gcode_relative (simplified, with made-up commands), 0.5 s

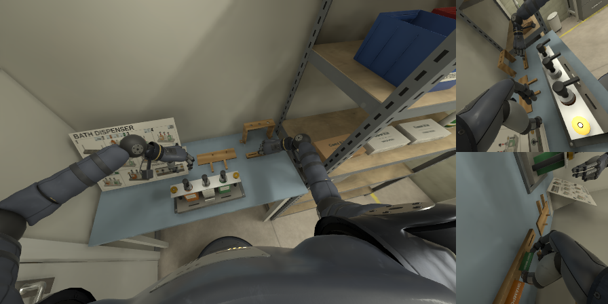R 556 -331 36, 57 0 -82, 0 100 0, 26, tips 15 18 124, 15 74 125, 6 43 71, -10 40 63, -21 39 57. L 471 95 158, 0 0 -100, -18 98 0, 34, tips 15 -22 125, 23 -71 126, 6 -71 125, -10 -40 66, -22 -39 60. Base. Camera 121 -17 729, 56 -13 -82, -23 -97 0

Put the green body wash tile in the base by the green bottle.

T1 G91 G1 X-6.0 Y4.5 Z20.8 A0.0 B0.0 C0.0 S10.9
T1 M100 (thumb) 0.1 1.2 -0.1
T1 M100 (index) -0.2 -1.8 -0.2
T1 M100 (middle) 0.0 0.1 -5.2
T1 M100 (ring) -0.9 0.0 -4.7
T1 M100 (little) 0.0 1.0 -3.7
T2 G91 G1 X0.0 Y0.0 Z0.0 A0.0 B0.0 C0.0 S33.7
